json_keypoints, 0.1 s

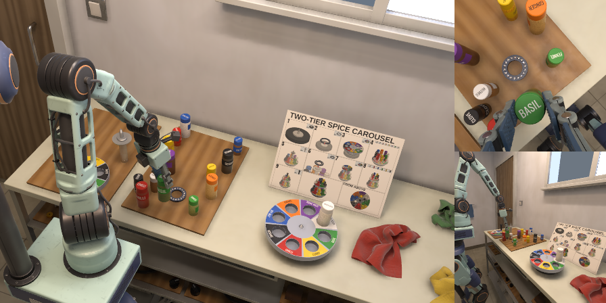R 395 -35 182, 21 -10 -97, -45 -89 -1, 40. Base. Camera -556 -506 1302, 70 19 -68, 32 -94 6
{"arm": {"points": [369.9, -22.9, 299.1, 408.7, -8.2, 182.6, 382.1, -61.5, 182.2]}, "base": [0.0, 0.0, 0.000]}

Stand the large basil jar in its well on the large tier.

{"arm": {"points": [374.3, -68.3, 332.1, 411.5, -57.7, 215.6, 387.5, -103.7, 215.3]}, "base": [-0.2, -0.3, 0.000]}
